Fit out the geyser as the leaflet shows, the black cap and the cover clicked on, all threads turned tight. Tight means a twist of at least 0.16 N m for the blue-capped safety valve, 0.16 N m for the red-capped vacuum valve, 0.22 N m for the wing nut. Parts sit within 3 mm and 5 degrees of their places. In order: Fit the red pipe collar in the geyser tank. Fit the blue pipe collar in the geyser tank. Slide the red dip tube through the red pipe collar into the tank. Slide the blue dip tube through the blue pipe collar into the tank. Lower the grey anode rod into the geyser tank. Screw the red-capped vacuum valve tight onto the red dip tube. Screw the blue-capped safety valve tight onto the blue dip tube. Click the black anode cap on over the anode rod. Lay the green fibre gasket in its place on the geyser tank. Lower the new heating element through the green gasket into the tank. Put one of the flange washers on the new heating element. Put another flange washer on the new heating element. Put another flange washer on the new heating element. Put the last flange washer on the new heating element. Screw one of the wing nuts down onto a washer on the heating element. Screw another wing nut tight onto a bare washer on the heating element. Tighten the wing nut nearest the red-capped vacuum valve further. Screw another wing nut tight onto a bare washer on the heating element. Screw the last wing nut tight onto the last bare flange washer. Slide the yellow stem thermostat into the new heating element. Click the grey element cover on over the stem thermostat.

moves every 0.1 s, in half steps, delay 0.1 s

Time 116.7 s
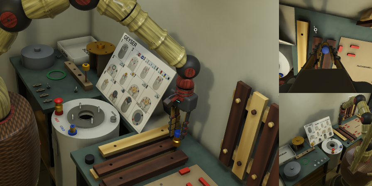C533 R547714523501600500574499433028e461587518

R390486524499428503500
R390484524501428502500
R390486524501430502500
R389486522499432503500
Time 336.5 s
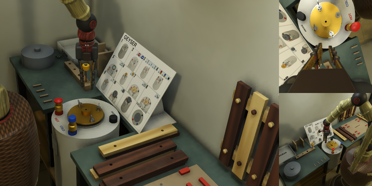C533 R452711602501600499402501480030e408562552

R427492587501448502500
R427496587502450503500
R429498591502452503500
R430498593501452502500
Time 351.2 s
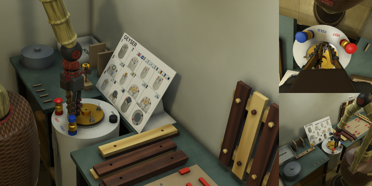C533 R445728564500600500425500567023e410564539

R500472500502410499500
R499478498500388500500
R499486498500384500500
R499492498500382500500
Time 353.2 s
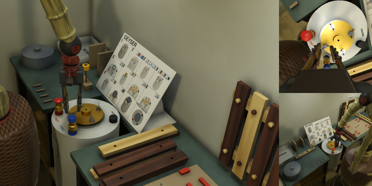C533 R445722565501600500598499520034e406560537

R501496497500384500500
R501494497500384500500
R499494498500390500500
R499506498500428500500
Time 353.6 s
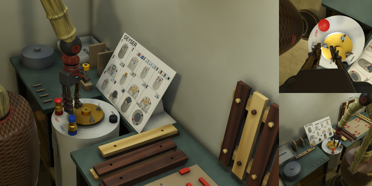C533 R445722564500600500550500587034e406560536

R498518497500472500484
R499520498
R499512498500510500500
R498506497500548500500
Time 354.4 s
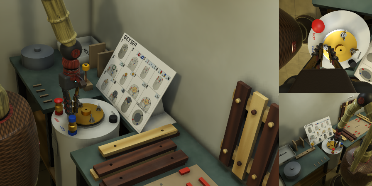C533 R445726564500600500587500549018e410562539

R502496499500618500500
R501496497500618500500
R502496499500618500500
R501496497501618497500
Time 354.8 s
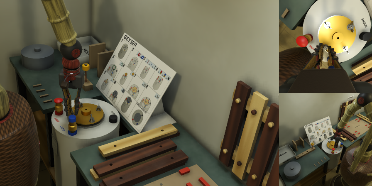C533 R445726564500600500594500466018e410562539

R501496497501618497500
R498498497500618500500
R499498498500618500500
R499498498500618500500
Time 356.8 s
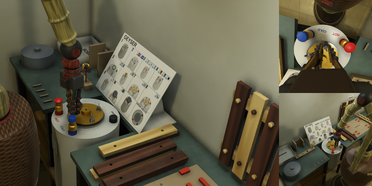C533 R445726564500600500426501567018e409562539

R499478498500400500500
R499478498501378502500
R498484497501376502500
R501490497501376502500
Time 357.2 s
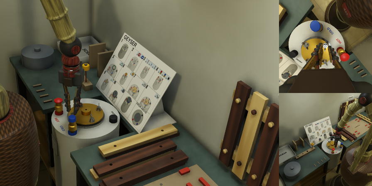C533 R445723564500600500400500506023e407561537

R501496497500376500500
R499498498500376500500
R499498498500376500500
R499496498500378500500
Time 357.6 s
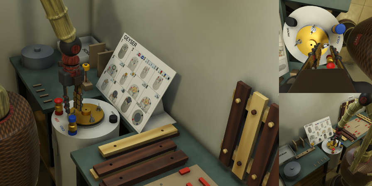C533 R445723565501600500443500418034e407560537

R500498496500378500500
R500498496501376502500
R498498497501376502500
R499496498500376500500
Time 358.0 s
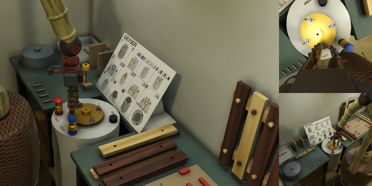C533 R445723564500600500517500401034e407560537

R499496498500378500500
R499496498500378500500
R499498498500376500500
R501498497500376500500
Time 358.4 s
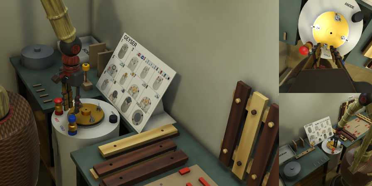C533 R445723564500600500587500451034e407560537

R501498497500376500500
R499496498500378500500
R498496497500378500500
R498498497500376500500
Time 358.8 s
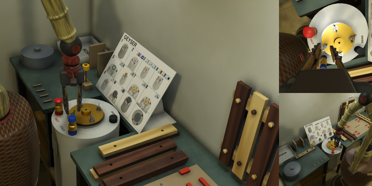C533 R445723565500600500593500538034e407560537

R498498497500376500500
R499498498500376500500
R499496498500376500500
R499494498501378502500
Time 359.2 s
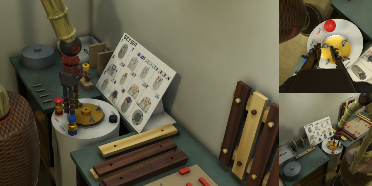C533 R445723565501600500517500599034e407560537

R498494497501386502500
R500506496500426500500
R501518497500472500484
R499520498500496500500
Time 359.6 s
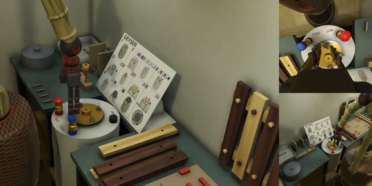C533 R445724564500600500463500593034e409561538

R499514498500508500500
R499504498502550499500
R499500498502596499500
R500498500501620497500
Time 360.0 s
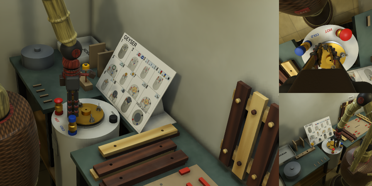C533 R445727564500600500496500600018e410562539

R501498502499624498500
R501498502502624499500
R503498501502626499500
R502496499502626499500
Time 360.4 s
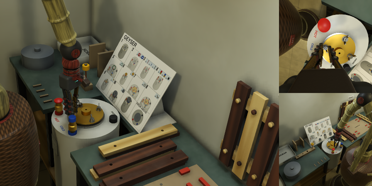C533 R445727564500600500575500566018e410562539

R501496497500624500500
R501496497500624500500
R502496499499624498500
R502496499499624498500
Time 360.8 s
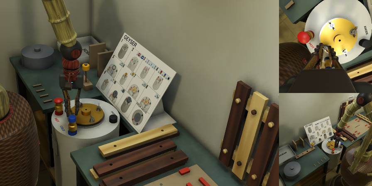C533 R445727564500600500600500493018e410562539

R499496498502624499500
R499496498502624499500
R500496496500624500500
R500498496500624500500
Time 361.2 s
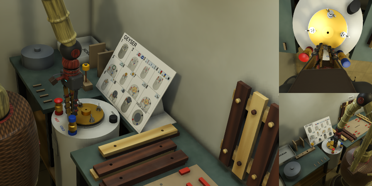C533 R445727565501600500557500418018e410562539

R498498497500624500500
R498498497500624500500
R498498497500622500500
R496498498499622498500
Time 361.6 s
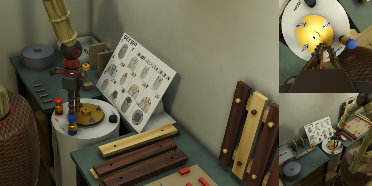C533 R445727564500600500471500404018e410562539

R496498498499624498500
R496498498502624499500
R496498498502624499500
R498498497500624500500
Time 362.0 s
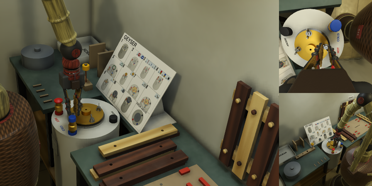C533 R445727564501600500407501463018e410562539

R498498497500624500500
R496498498500624500500
R496498498500614500500
R497496499500574500500
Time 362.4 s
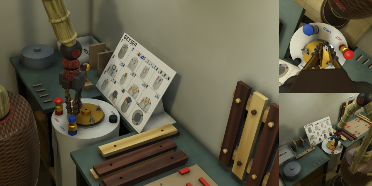C533 R445727564500600499418500557018e410562539

hold
hold
hold
R502486499502450499516
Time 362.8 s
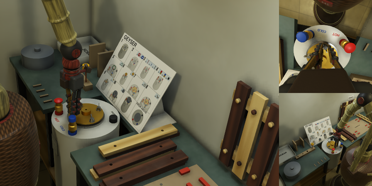C533 R445727564500600499426500567018e410562539

R502476499502400499500
R499476498500378500500
R498486497498376501500
R499492498499376503500
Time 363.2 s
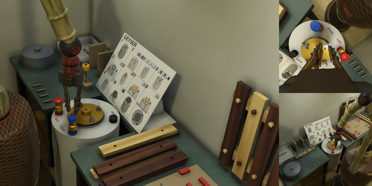C533 R445723564501600500400501505025e407560538

R501496497501376502500
R501498497501378502500
R498498497500378500500
R498496497500376500500
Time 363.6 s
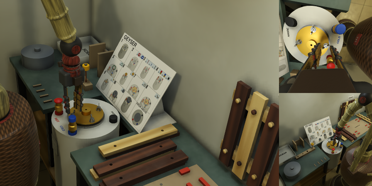C533 R445723565501600500442500419034e407560537

R498496497500376500500
R499498498500376500500
R499498498501376502500
R499498498501378502500
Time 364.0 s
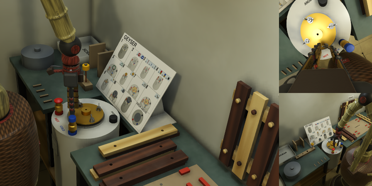C533 R445723565501600500517500401034e407560537

R500498496500378500500
R500498496500376500500
R499496498500376500500
R499496498500376500500
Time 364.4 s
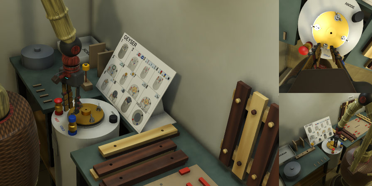C533 R445723564500600500592500462034e408560537

R499498498500376500500
R498498497500378500500
R499498498500378500500
R499496498500376500500
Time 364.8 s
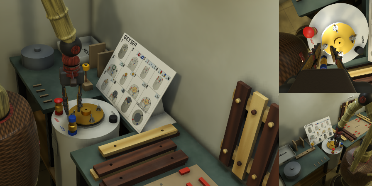C533 R445723564500600500592500538034e408560538

R501496497500376500500
R501496497500376500500
R499498498501378502500e500502500
R499494498501378502500
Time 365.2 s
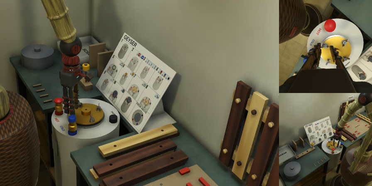C533 R445723565500600500517500599034e408560538

R498494497500384500500
R501504497500426500500
R499520498500472500484
R501520497
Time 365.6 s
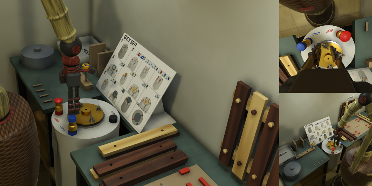C533 R445724564500600499463500593034e408560538

R498512497500508500500
R498504497502550499500
R499502498502596499500
R500500500502620499500
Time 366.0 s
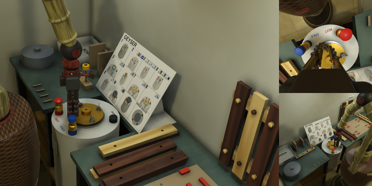C533 R445727564500600500495500600019e410562539

R501498502500624500500
R500496500499626498500
R500496500501626497500
R499496498501626497500
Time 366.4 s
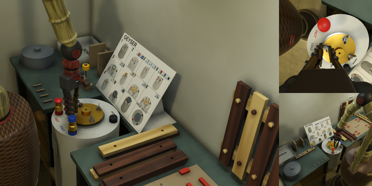C533 R445727564500600500575500566018e410562540

R499496498502624499500
R502496499500624500500
R502498499500624500500
R501498497502624499500
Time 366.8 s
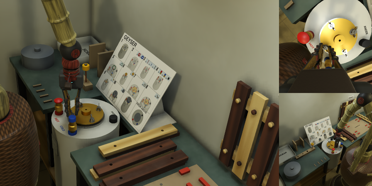C533 R445727564500600500600500493019e410562539

R501496497502624499500
R501496497500624500500
R501496497500624500500
R498498497500622500500
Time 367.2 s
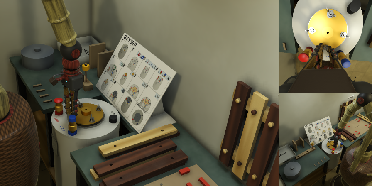C533 R445727565500600500556500417019e410562539

R498498497500622500500
R498498497500624500500
R498498497499624498500
R496498498499624498500
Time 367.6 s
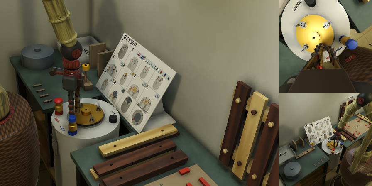C533 R445727564500600500471500404019e410562539

R496498498502624499500
R496498498502624499500
R498498497500624500500
R499498498500624500500
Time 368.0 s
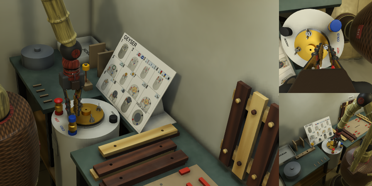C533 R445727564500600500404500474019e410563539

R497498499500624500500
R496498498502622499500
R496496498500614500500
R498496497500574500500
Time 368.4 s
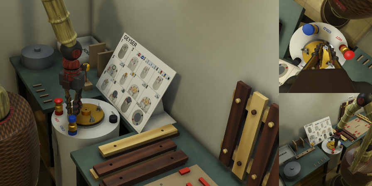C533 R445727564500600500418500557019e410563539

R499498498500530500500
R499498498
hold
R499496498500490500516
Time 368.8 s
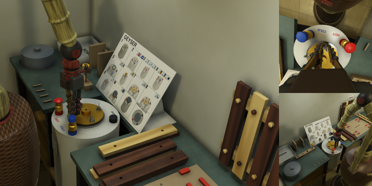C533 R445727564500600500426500567018e410563539

R499486498500450500500
R499478498500406500500
R499478498502382499500
R499484498501378502500
